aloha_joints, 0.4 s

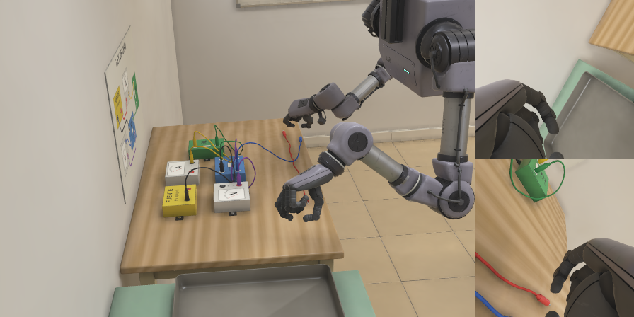R joints -51 43 119 -33 -64 69, 228 -526 66, -9 -52 -85, 89 -42 16, 10, tips 16 28 109, 22 64 110, 5 43 74, -11 40 66, -27 37 60. L joints 0 15 131 1 -83 -15, 463 362 208, 20 38 -90, -96 24 -11, 10, tips 15 -29 108, 22 -64 110, 5 -43 74, -11 -40 66, -27 -38 59. Torso joints 599. Base. Camera 753 1491 918, -13 -90 -42, -98 17 -6
[0.005, 0.257, 2.283, 0.012, -1.450, -0.256, 0.11, 0.015, -0.029, 0.108, 0.022, -0.064, 0.110, 0.005, -0.043, 0.074, -0.011, -0.040, 0.066, -0.027, -0.038, 0.059, -0.894, 0.748, 2.074, -0.573, -1.122, 1.196, 0.11, 0.016, 0.028, 0.109, 0.022, 0.064, 0.110, 0.005, 0.043, 0.074, -0.011, 0.040, 0.066, -0.027, 0.037, 0.060, 0.599, 0.000, 0.000, 0.000]

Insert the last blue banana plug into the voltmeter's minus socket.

[0.005, 0.254, 2.283, 0.009, -1.450, -0.258, 0.11, 0.015, -0.028, 0.108, 0.022, -0.065, 0.109, 0.005, -0.043, 0.074, -0.011, -0.040, 0.066, -0.027, -0.038, 0.060, -0.917, 0.750, 2.043, -0.601, -1.117, 1.237, 0.11, 0.015, 0.028, 0.109, 0.023, 0.064, 0.110, 0.005, 0.043, 0.074, -0.012, 0.040, 0.066, -0.027, 0.038, 0.059, 0.599, 0.000, 0.000, 0.000]
